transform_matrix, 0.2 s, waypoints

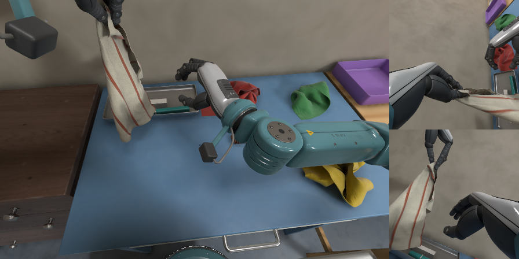R 489 -13 990, 58 59 -56, 71 -2 71, 30, tips 15 24 124, 21 69 126, 4 69 126. L 497 93 1140, 53 19 -83, -67 69 -28, 0, tips 16 -40 125, 25 -49 125, 4 -45 125. Base. Head -6 54. Camera 179 -7 1262, 58 -6 -81, -10 -99 0
right matrix: -0.401 0.709 0.580 0.489 0.809 -0.022 0.587 -0.013 0.429 0.705 -0.565 0.990; gripper: 0.030; thumb: 0.015 0.024 0.124; index: 0.021 0.069 0.126; middle: 0.004 0.069 0.126
left matrix: -0.520 -0.667 0.533 0.497 -0.698 0.692 0.185 0.093 -0.493 -0.276 -0.825 1.140; gripper: 0.000; thumb: 0.016 -0.040 0.125; index: 0.025 -0.049 0.125; middle: 0.004 -0.045 0.125
base: 0.000 0.000 0.000
head: -0.100 0.948

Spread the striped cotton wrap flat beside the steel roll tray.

right matrix: -0.341 0.741 0.579 0.487 0.777 -0.124 0.617 -0.012 0.529 0.660 -0.533 0.996; middle: 0.003 0.070 0.125
left matrix: -0.470 -0.732 0.493 0.497 -0.742 0.630 0.229 0.093 -0.479 -0.258 -0.839 1.141; thumb: 0.017 -0.059 0.118; index: 0.019 -0.037 0.121; middle: 0.005 -0.040 0.122
